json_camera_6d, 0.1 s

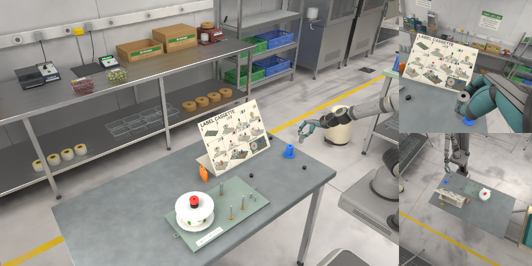R 516 10 1480, -47 80 36, -41 -57 72, 15, tips 12 24 104, 18 51 105, 3 53 105. Base. Camera 1062, -4 -83 -55
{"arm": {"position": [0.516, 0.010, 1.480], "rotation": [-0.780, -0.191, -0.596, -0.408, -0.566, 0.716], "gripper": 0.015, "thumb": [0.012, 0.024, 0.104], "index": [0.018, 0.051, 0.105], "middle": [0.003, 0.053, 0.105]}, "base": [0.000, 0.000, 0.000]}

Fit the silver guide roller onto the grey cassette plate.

{"arm": {"position": [0.466, 0.015, 1.429], "rotation": [-0.729, -0.175, -0.662, -0.507, -0.512, 0.694], "gripper": 0.001, "thumb": [0.014, 0.043, 0.098], "index": [0.017, 0.039, 0.101], "middle": [0.003, 0.044, 0.101]}, "base": [0.000, 0.000, 0.000]}
